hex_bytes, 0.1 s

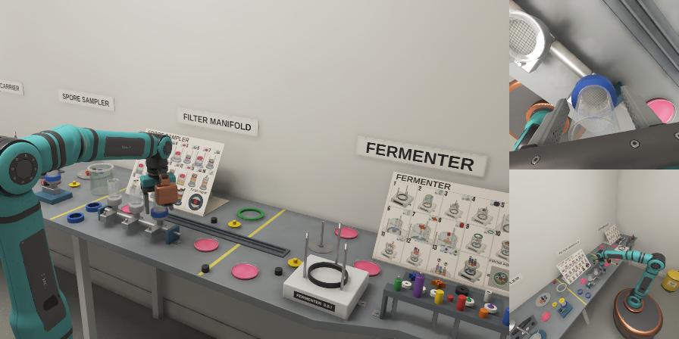R -310 632 1388, 0 100 0, 90 0 43, 72. Base. Camera 745, 1 33 94, 100 -3 0

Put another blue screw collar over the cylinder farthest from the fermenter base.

8047FF7AE80080080057E800800800
